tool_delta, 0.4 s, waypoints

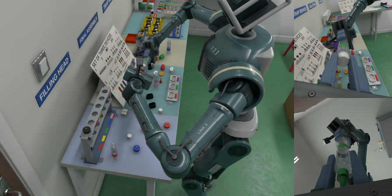R 0 673 974, -16 -21 -97, 15 96 -23, 25. L -17 654 883, 16 20 97, 91 35 -23, 20. Base. Camera 991, 0 69 73, 100 0 0

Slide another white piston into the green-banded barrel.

R500500502499500500490 L500500505499499500517 B500500500
